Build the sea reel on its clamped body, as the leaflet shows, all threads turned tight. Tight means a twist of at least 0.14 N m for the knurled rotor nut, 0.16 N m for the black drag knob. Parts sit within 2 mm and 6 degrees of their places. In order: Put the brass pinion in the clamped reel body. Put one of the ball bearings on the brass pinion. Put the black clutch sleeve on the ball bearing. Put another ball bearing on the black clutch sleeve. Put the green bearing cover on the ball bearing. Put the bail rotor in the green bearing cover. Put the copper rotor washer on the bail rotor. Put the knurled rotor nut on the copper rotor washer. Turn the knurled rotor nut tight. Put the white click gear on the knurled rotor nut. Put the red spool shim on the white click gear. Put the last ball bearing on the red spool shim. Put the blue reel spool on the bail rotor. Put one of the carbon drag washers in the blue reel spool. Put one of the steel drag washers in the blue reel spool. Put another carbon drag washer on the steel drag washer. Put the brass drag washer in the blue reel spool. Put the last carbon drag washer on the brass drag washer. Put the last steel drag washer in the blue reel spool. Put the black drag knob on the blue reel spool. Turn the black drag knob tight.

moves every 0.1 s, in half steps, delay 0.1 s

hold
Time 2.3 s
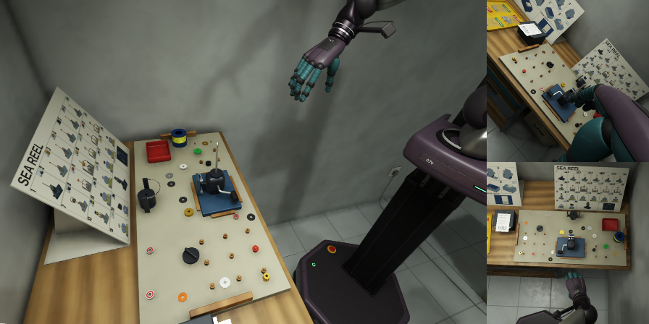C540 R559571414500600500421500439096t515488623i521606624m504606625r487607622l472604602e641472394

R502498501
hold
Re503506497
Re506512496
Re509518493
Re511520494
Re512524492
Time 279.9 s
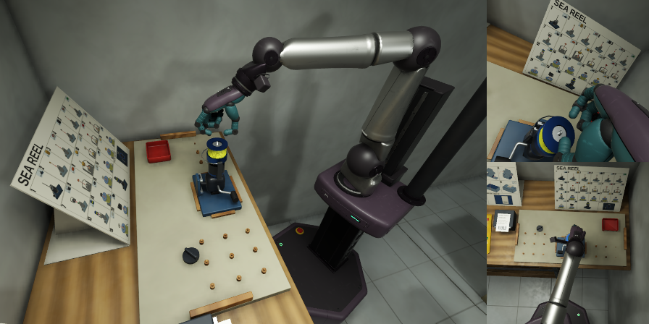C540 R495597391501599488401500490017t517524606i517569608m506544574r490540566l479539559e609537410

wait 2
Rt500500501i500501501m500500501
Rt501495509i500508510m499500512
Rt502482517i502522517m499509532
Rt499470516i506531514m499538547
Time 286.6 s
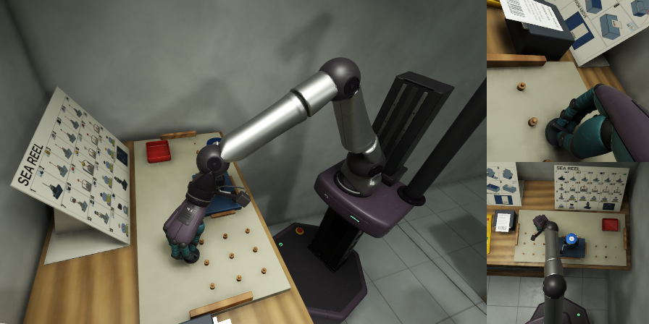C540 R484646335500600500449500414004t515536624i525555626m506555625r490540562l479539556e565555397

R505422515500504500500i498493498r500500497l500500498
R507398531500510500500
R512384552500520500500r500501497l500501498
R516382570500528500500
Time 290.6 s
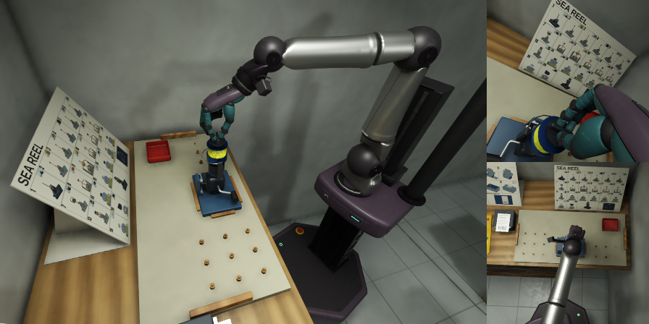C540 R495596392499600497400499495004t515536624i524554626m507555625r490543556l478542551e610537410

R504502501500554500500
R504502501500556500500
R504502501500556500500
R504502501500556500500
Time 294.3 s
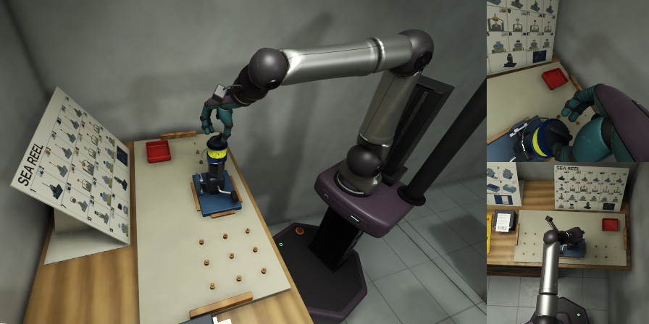C540 R494596392497600499426499567040t515520624i524574625m507574626r490540565l479539560e601538404

R456498502500488500500
R458500514500486500500
R466500527500486500500
R477500538500486500500
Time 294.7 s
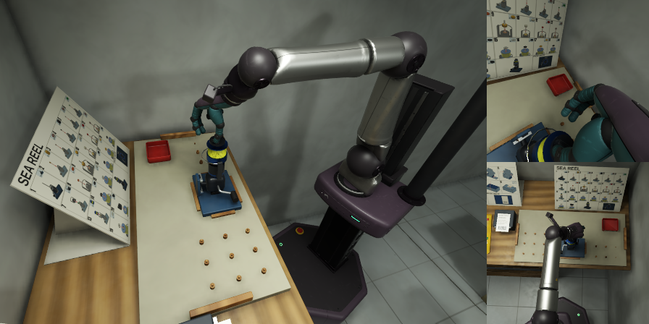C540 R488596391498600498423499563043t514516624i524574625m507574626r490540566l479539560e598539402

R492500544500486500500t501505500
R508500546499486502500t500507500
R523498541500486500500
R535500531500486500500t496507499
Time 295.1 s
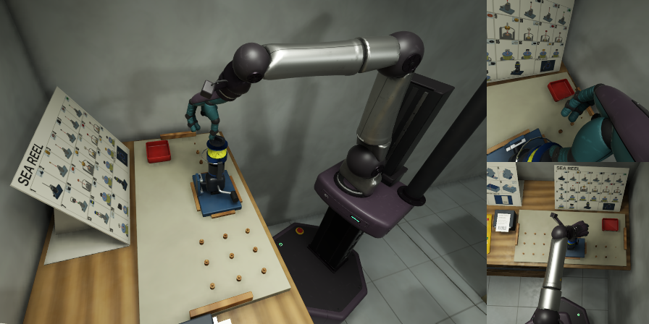C540 R486596397498600498417499556041t519518625i524574625m507574626r490540566l479539560e599539404

R544500515500484500500
R546500497500484500500t495500499
R542500480502484501500t496497500
R530500467500484500500t496495501
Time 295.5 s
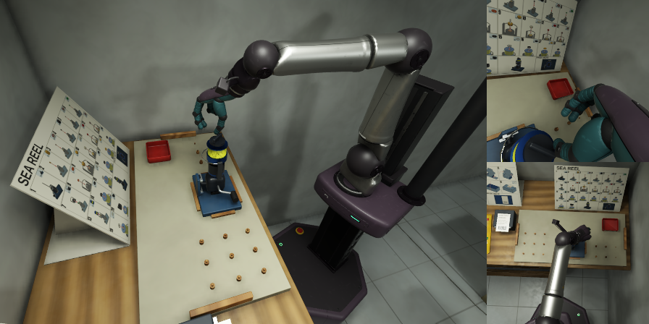C540 R491596399498600498413499550033t515526623i524574625m507574626r490540566l479539560e605537407

R517500457500486500500t498493501
R503500454500486500500t499493501
R488500454500486500500t501493501
R474500462500486500500t502494501
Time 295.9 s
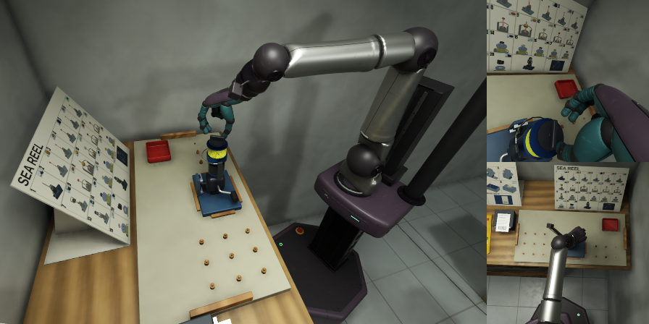C540 R494596394498600498410499544037t511523624i524574625m507574626r490540566l479539560e607537408

R463500475500486500500t504495501
R458500488500486500500t505497500
R455500504500486500500t506500500
R460500519500486500500t506503500
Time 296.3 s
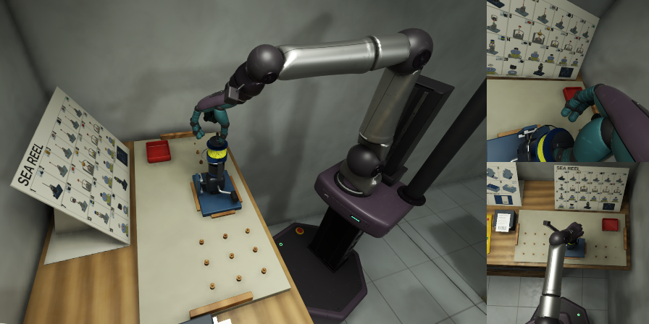C540 R489596389499600498407499537045t511514625i524574625m507574626r490540566l479539560e602538406

R470500533500486500500t506506500
R483500543500486500500t504508500
R502498546499486502500t501510499
R516498543501486503500t498511499
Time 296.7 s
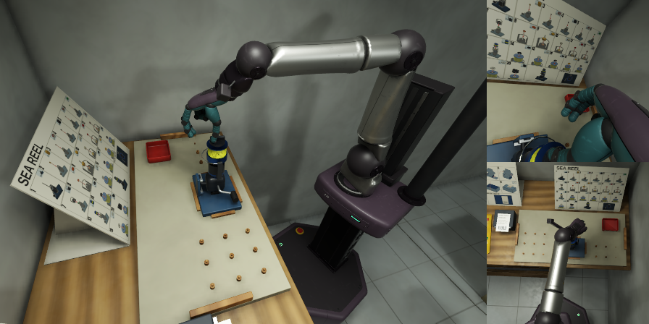C540 R484597392499600498404500529047t519512625i524574625m507574626r490540566l479539560e599539406

R531500536502486501500t495510499
R540500524502484501500t493505500
R547500507500484500500t493500500
R545500490500484500500t494497500
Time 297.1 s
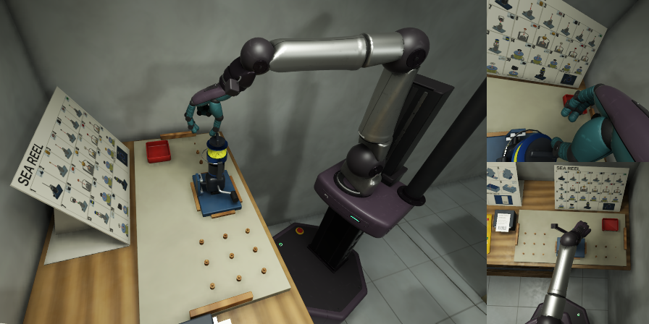C540 R488596397499600498402499521032t518527624i524574625m507574626r490540566l479539560e604537408

R538502474500486500500t495494500
R526500461500486500500t497492501
R511500455500486500500t499491501
R497500454500486500500t501492501
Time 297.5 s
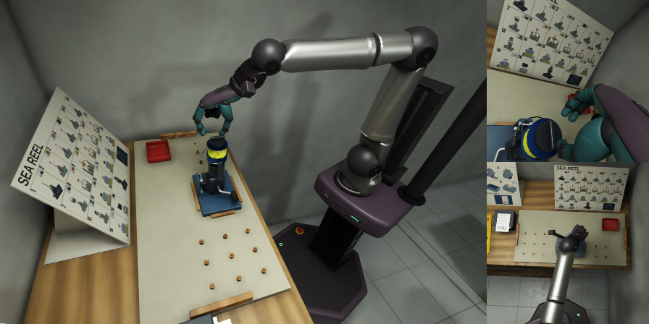C540 R493597394499600498401499514034t512525623i524574625m507574626r490540566l479539560e608537409

R482500459500486500500t503493501
R468500466500486500500t504495501
R460500482500486500500t506498501
R457500496500486500500t507501501
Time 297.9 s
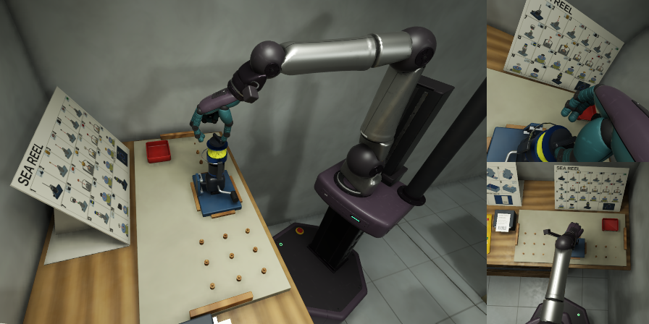C540 R490597387499600498400499505045t510514624i524574625m507574626r490540566l479539560e604538408

R458500514500486500500t507504500
R466500527500486500500t505507500
R478500539500486500500t503509499
R493500545500486500500t499510499
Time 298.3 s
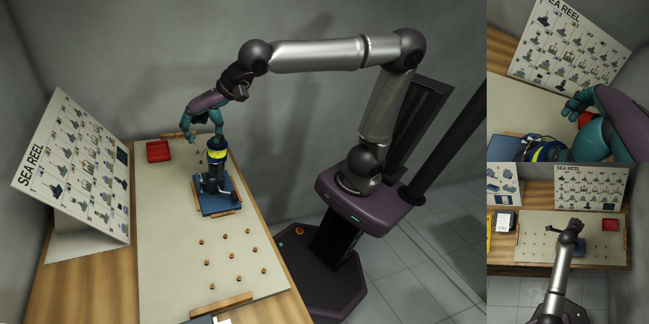C540 R484597388500600498400500498047t519512625i524574625m507574626r490540566l479539560e599538408

R510500545500486500500t497510499
R525500542502486501500t494508499
R538500530502484501500t493503500
R546500514502484501500t493499500
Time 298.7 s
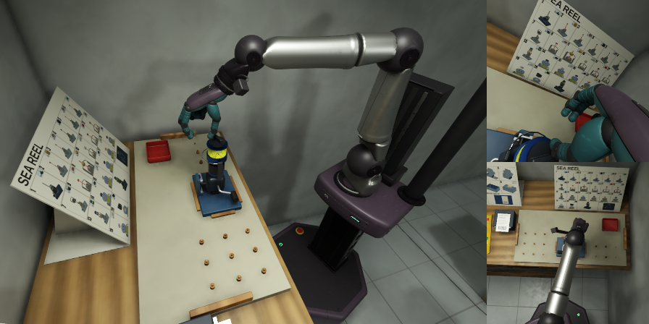C540 R485597394500600499400500490034t519526623i524574625m507574626r490540566l479539560e601538409

R546500497500484500500t494496501
R542500480500486500500t496493501
R533500465500486500500t498492501
R521500457500486500500t500491501
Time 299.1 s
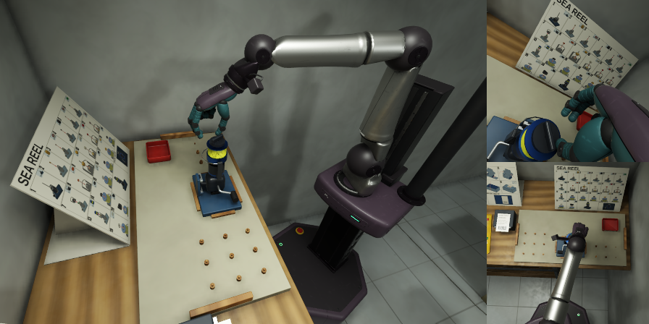C540 R491597394500600499401500483033t512526624i524574625m507574626r490540566l479539560e605537410

R504500452500486500500t501492501
R490500455500486500500t503493501
R473500464500486500500t505496500
R464500475500486500500t506499500
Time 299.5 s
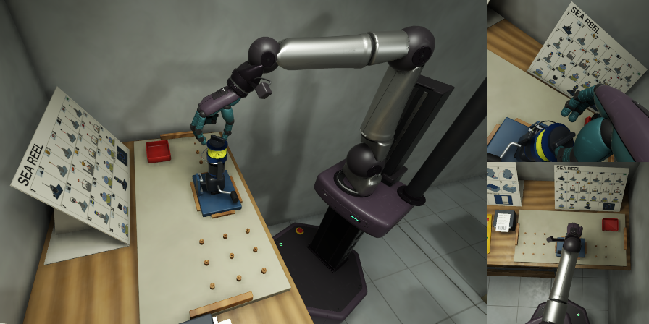C540 R492597387500600499403500475044t510515625i524574625m507574626r490540566l479539560e604537410

R459500490500486500500t507502500
R459500506500486500500t506506500
R464500520499486502500t505509500
R472498532499486502500t502511500
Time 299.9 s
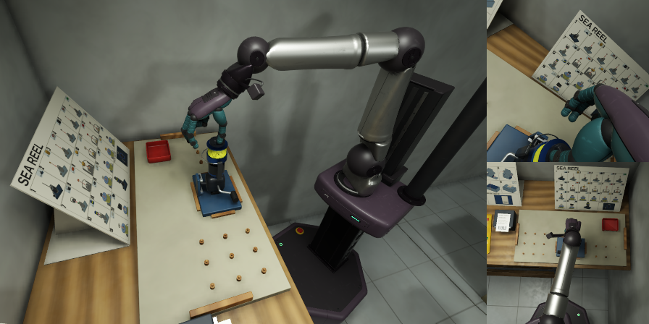C540 R487597385501600500406500467049t517510625i524574625m507574626r490540566l479539560e598539409

R486498542499486502500t499512499
R501500548500486500500t496512499
R519500546500486500500t494507499
R533500536500484500500t492502500
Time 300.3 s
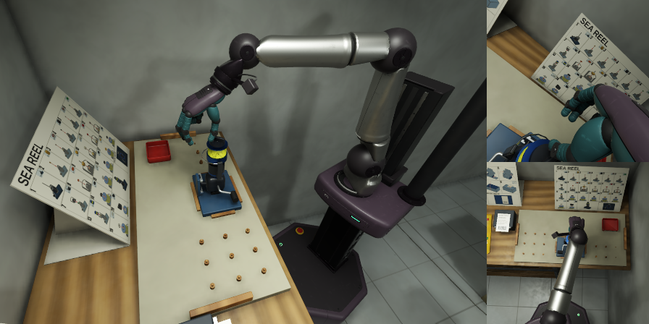C540 R484597389500600499408500461036t522523624i524574625m507574626r490540566l479539560e596539410

R543500521502484501500t493498500
R547500505502484501500t494494501
R544502487502486501500t496492501
R536500473500486500500t498491501
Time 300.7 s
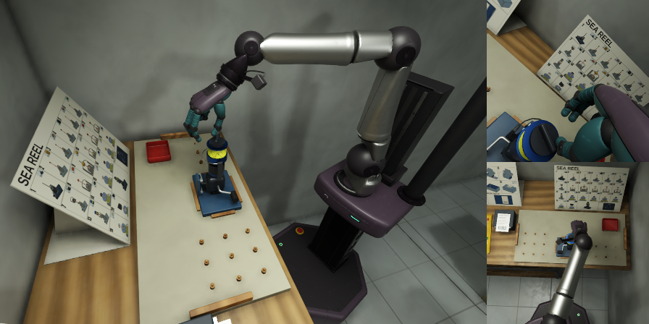C540 R490597393500600500412500453032t512527623i524574625m507574626r490540566l479539560e601538411

R523500462500486500500t501491501
R513498460500486500500t503492501
Rt505493501
hold
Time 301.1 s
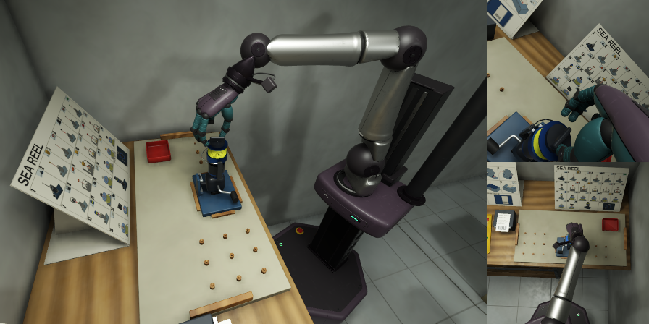C540 R493597387500600500416500446042t509518624i524574625m507574626r490540566l479539560e602538411

Rt507499500
Rt506502500
R503500499t506503500
Rt505504500
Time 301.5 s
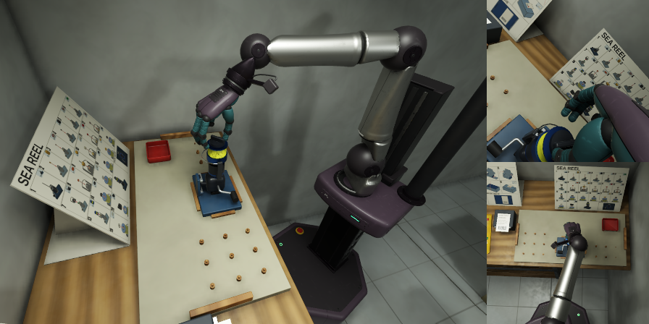C540 R494597386500600500416500445045t514514624i524574625m507574626r490540566l479539560e602538411

Rt504505500
Rt504505500
Rt501501500i500495500m499494500
R503498503t499500500i500490500
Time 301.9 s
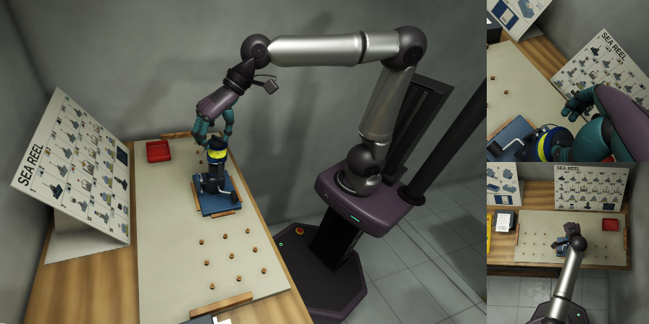C540 R494597386500600500416500445043t516516625i524574625m507574626r490540566l479539560e602538411

R504498506m500494500
R506498513500498500500i500495500m500494500
R506500517t500504500i500501500m500498500
R509500521500496500500t500510499i500499500m500497499r500501499l500500498
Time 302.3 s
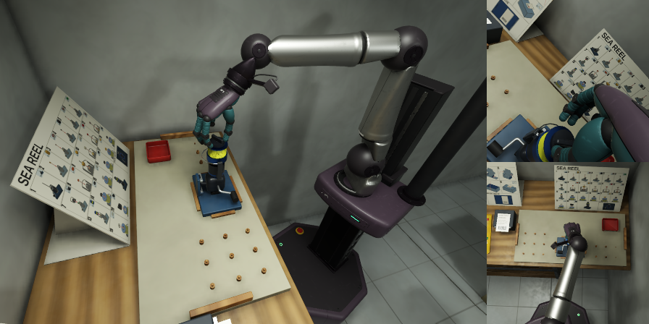C540 R494597387500600500417500445034t515516625i524565625m506566626r490540566l479539560e603538411

R510500519500496500500t500506500m500499500r500501500l501500500
R509498516500496500500t500502500i500499500m500499500
R507498516500500500500t500504499i500497499m500497499l501500500
R505498510500514500500t501509498i499495499m500495498r500500497l500500498
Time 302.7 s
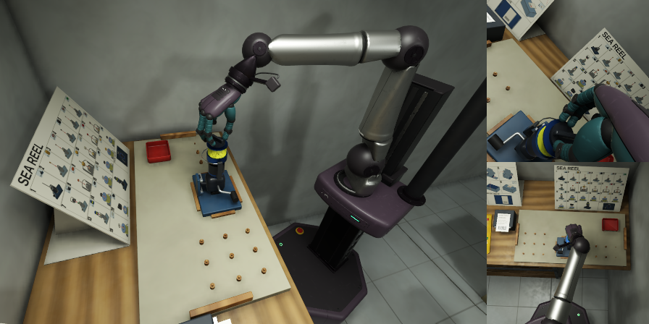C540 R495597389500600500418500443027t515523624i524564625m506564625r490541566l479539559e604538412

R502498505500528500500t501511498i499494499m500494498l500500497
R501498503500542500500
R502498501500548500500t499497501i501503501m500502501r500500503l500500502
R502500501499552502500t499497501i501503500m500500501r500500502l500500502
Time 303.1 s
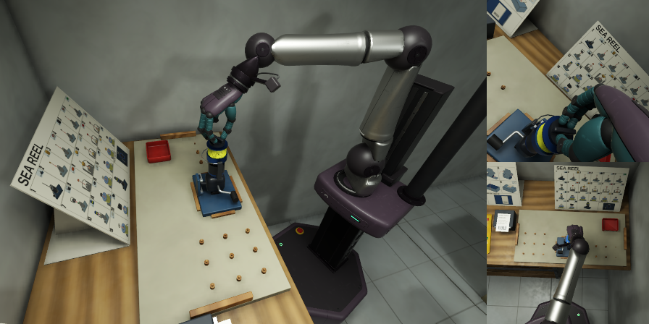C540 R495597390500600500410500456012t516533623i523558624m506561624r490540563l479539557e607537411

R502500501499552502500t500501500i500501500m500498499r500500499l500501499
R501500503500552500500t500500501i500503501m500502501r500500501l500500501
R501500503500552500500m500502500
R499500502500552500500l500500502
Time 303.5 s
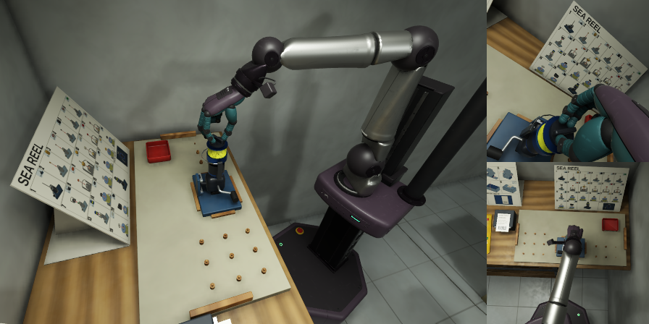C540 R495597390500600500402500482017t515531624i523562625m507564625r490540565l479539558e609537411

R499500502500552500500m499501500
R499500504500552500500m499500500
R499500504500554500500
R499500504500554500500m499499500
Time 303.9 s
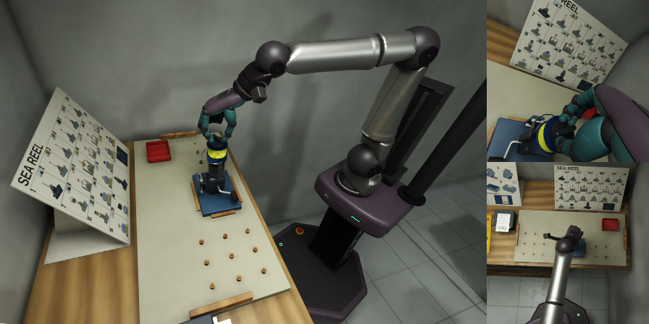C540 R495597390500600500400500506020t515529624i523563626m506566625r490540566l479539560e609537410

R499500504500554500500m499498500
R500500504500554500500
R500500504500554500500t502502500m499497500
R502500507500554500500t503503500m499497499
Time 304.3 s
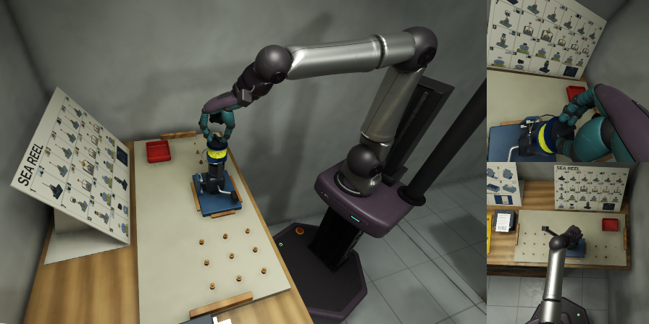C540 R495597390500600500406500533022t513528625i523564626m506566626r490540566l479539560e607537409

R502500507500552500500m499496499
R502500507500538500500t505504500
Rt506505499m499495498
R504500506
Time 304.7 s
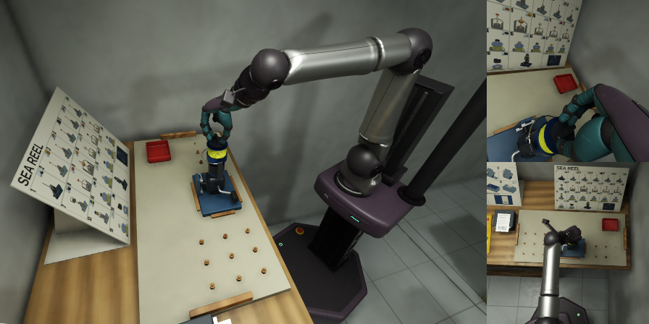C540 R494597390499600500418500557023t511527625i523564626m507566626r490540566l479539560e602538406

Rt507506499m499494498
Rt508506499
Rt508507499m498493498
R504500506501504498500
